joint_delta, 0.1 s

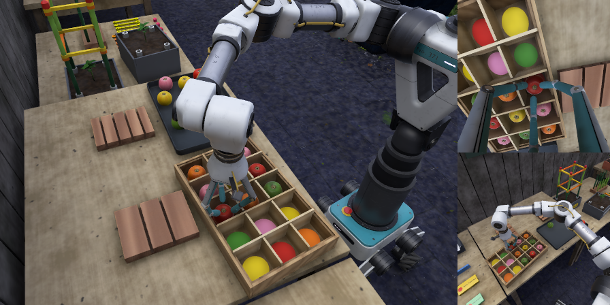R joints 110 18 -107 62 -78 87 -88, 677 -57 66, -1 -9 -100, 65 -76 6, 31, tips 0 -22 200, 19 11 199, -19 10 199. Torso joints 240. Base. Camera 927 349 736, -38 -59 -71, -84 54 1

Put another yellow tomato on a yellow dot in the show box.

R515510503510502511505519t500489500i510506500m490506500 B500500500
